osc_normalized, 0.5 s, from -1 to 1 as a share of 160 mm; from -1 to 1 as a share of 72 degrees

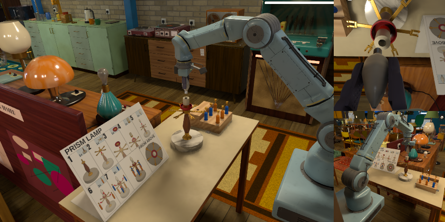R 662 -51 324, 0 0 -100, -23 97 0, 33. Camera 113 850 760, 52 -71 -47, -82 -56 -6

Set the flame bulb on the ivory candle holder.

[-0.004, 0.017, -0.025, 0.010, 0.007, 0.007, 0.13]
